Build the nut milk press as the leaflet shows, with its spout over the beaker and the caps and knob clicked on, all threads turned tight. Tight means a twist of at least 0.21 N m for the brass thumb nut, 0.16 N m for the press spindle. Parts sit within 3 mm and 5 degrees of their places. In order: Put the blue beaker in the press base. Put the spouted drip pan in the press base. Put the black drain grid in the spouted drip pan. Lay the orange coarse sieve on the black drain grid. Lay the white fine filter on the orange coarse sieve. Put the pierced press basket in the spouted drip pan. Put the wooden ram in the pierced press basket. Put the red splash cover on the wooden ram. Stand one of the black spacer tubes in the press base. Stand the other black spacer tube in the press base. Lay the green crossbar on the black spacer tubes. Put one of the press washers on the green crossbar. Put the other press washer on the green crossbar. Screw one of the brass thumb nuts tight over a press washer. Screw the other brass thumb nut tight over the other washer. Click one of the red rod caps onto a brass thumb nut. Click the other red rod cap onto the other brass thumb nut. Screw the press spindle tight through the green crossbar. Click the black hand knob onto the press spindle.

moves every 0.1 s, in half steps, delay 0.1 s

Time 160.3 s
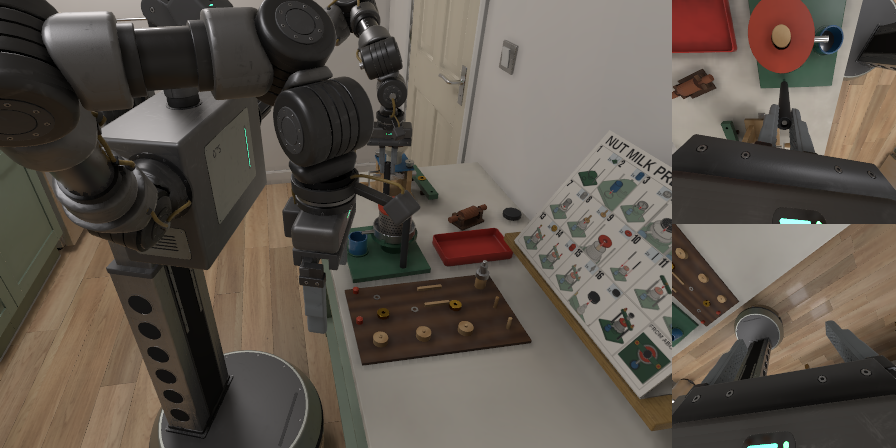C534 R494594354500600500480500402110e432522344 L530642520500600500400500509016e511548574

L500550500
L500534500
L500524500
hold
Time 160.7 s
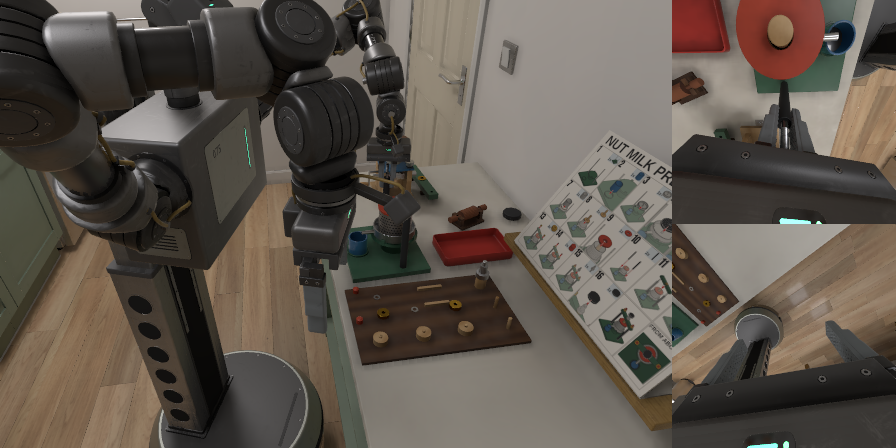C534 R494594354500600500480500402110e432522344 L530651520500600500400500508016e516555574

L498504501497500499500
hold
hold
hold
L501500502500500500514
